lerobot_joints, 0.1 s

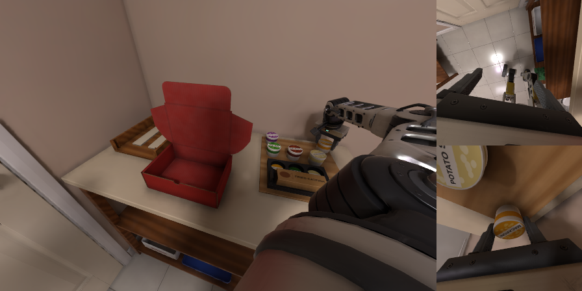R joints 100 103 -112 53 -101 67 56, 157 -817 47, -7 -34 -94, 98 -20 0, 59. L joints 100 56 -85 122 -78 98 -113, 360 201 181, 0 0 -100, 0 -100 0, 110. Torso joints 419. Base. Head -44 36. Camera 103 -61 447, 58 -56 -59, -69 -72 0
{"right_j1.pos": 99.7, "right_j2.pos": 102.6, "right_j3.pos": -111.8, "right_j4.pos": 52.7, "right_j5.pos": -101.2, "right_j6.pos": 67.1, "right_j7.pos": 56.2, "right_grip.pos": 53, "left_j1.pos": 99.5, "left_j2.pos": 55.6, "left_j3.pos": -84.8, "left_j4.pos": 121.6, "left_j5.pos": -78.3, "left_j6.pos": 98.0, "left_j7.pos": -112.7, "left_grip.pos": 100, "t1.pos": 418.5, "forward.pos": 0.0, "left.pos": 0.0, "turn_left.pos": 0.0, "pan.pos": -43.9, "tilt.pos": 36.0}

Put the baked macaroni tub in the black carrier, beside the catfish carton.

{"right_j1.pos": 98.4, "right_j2.pos": 104.0, "right_j3.pos": -101.0, "right_j4.pos": 54.8, "right_j5.pos": -106.5, "right_j6.pos": 74.6, "right_j7.pos": 55.0, "right_grip.pos": 51, "left_j1.pos": 99.5, "left_j2.pos": 55.6, "left_j3.pos": -84.8, "left_j4.pos": 121.6, "left_j5.pos": -78.3, "left_j6.pos": 98.0, "left_j7.pos": -112.7, "left_grip.pos": 100, "t1.pos": 418.6, "forward.pos": -0.2, "left.pos": -0.1, "turn_left.pos": 0.0, "pan.pos": -43.8, "tilt.pos": 36.0}
